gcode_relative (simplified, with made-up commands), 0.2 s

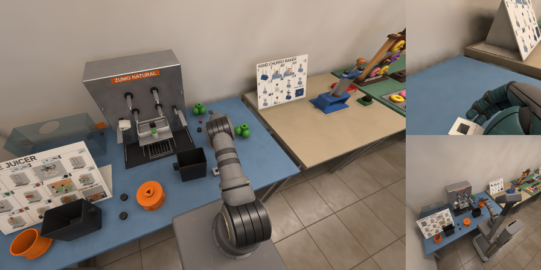R 670 -234 45, 63 14 -77, 21 -98 0, 42, tips 12 12 105, 18 66 105, 4 67 105. Base. Camera 12 131 785, 60 -23 -77, -36 -93 0

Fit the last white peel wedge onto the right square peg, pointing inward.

G91 G1 X0.5 Y0.2 Z-0.4 A0.0 B0.0 C0.0 S42.1
